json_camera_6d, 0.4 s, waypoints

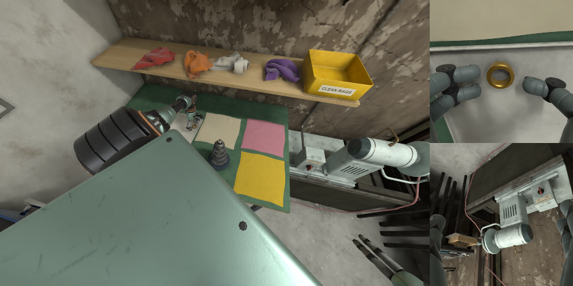R 491 346 404, 42 12 90, -66 -64 40, 126, tips 0 -75 146, 12 74 147, -12 74 147. L -142 -118 975, 0 54 84, -42 76 -49, 42, tips 0 31 130, 12 -29 131, -12 -29 131. Base. Head 49 57. Camera 1558, 0 -54 -84
{"right": {"position": [0.491, 0.346, 0.404], "rotation": [-0.621, 0.762, 0.184, -0.663, -0.636, 0.396], "gripper": 0.126, "thumb": [0.000, -0.075, 0.146], "index": [0.012, 0.074, 0.147], "middle": [-0.012, 0.074, 0.147]}, "left": {"position": [-0.142, -0.118, 0.975], "rotation": [0.909, 0.352, -0.223, -0.417, 0.763, -0.493], "gripper": 0.042, "thumb": [0.000, 0.031, 0.130], "index": [0.012, -0.029, 0.131], "middle": [-0.012, -0.029, 0.131]}, "base": [0.000, 0.000, 0.000], "head": [0.849, 1.001]}

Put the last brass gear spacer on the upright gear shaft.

{"right": {"position": [0.491, 0.346, 0.405], "rotation": [-0.623, 0.760, 0.184, -0.660, -0.637, 0.398], "gripper": 0.126, "thumb": [0.000, -0.075, 0.146], "index": [0.012, 0.074, 0.147], "middle": [-0.012, 0.074, 0.147]}, "left": {"position": [-0.142, -0.110, 0.989], "rotation": [0.904, 0.359, -0.232, -0.428, 0.763, -0.485], "gripper": 0.042, "thumb": [0.000, 0.030, 0.130], "index": [0.012, -0.029, 0.131], "middle": [-0.012, -0.029, 0.131]}, "base": [0.000, 0.000, 0.000], "head": [0.847, 1.001]}
